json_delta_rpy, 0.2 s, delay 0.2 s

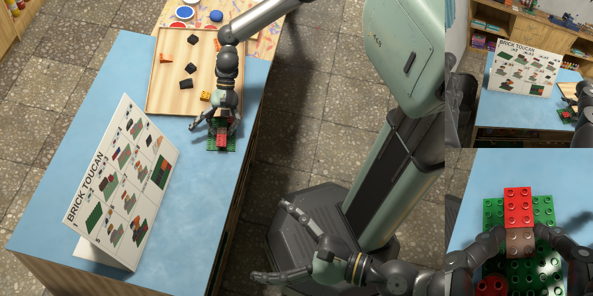R 419 -277 810, 27 61 -74, 93 -35 4, 29, tips 0 -23 146, 23 102 129, 0 23 147, -23 103 129. L 510 287 1266, 70 -67 -25, -61 -74 26, 126, tips 0 76 145, 23 -74 147, 0 -74 147, -23 -74 147. Base. Camera 733 586 2166, -18 -50 -85, -95 32 2

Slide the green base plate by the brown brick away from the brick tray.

{"right": {"position": {"x": 2.2, "y": 2.9, "z": 0.2}, "grip": 0.08, "thumb": {"thumb_x": 0.0, "thumb_y": 6.8, "thumb_z": -3.3}, "index": {"index_x": 0.0, "index_y": -3.0, "index_z": 2.7}, "middle": {"middle_x": 0.0, "middle_y": -9.4, "middle_z": -5.3}, "ring": {"ring_x": 0.0, "ring_y": -2.9, "ring_z": 2.6}}}
